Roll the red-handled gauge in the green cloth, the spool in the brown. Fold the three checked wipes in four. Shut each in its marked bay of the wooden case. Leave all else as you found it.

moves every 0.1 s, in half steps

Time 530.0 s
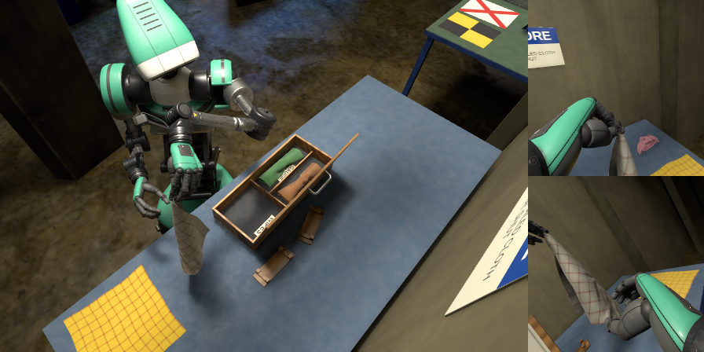C555 R418757396587523456460480411035t515522624i521572625m504572625r487573622l472574609e362801503 L445691367478573436443544570000t513447622i522452625m506446626r487453622l473451610e499715456

R525516493521508485500e525498496 L497508477504482512500
R523516494521506488500e518498491 L496508480506484511500
R519512495518506491500e510498490 L496506483505488509500
R513508497512504493500e502498490 L497504487502492506500
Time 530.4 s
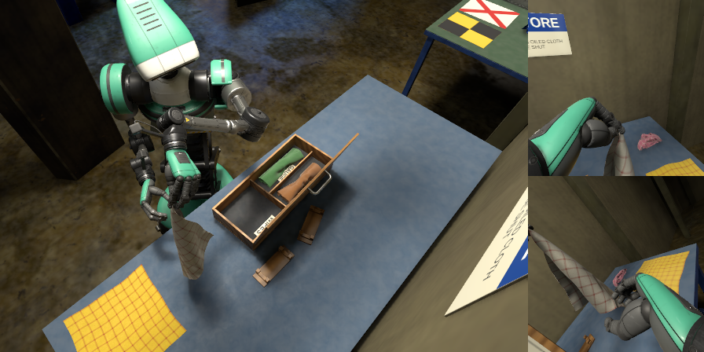C555 R422760395587521455454496411035t515522624i521572625m504572625r487573622l472574609e365801502 L445693362479574436433536564000t513447622i522453625m506445626r487453622l473451610e493714454

R509504498506502495500e498500494 L499502493501494504500
Re496500495 L500500497
hold
hold
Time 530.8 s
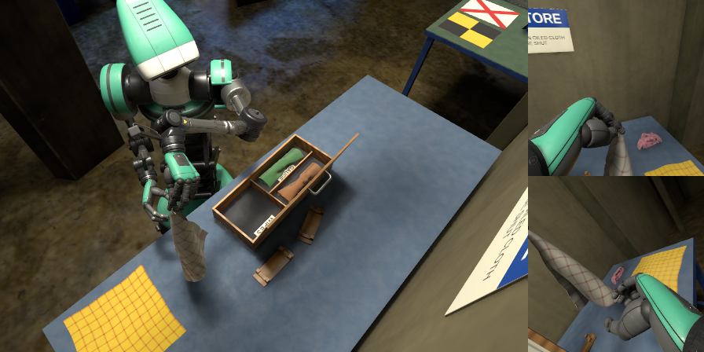C555 R423760394587521454453500412035t515522624i521572625m504572625r487573622l472574609e365801501 L445693361479574436430534563000t513447622i522453624m506445627r487453622l473451610e492714453

hold
R500500500
hold
hold
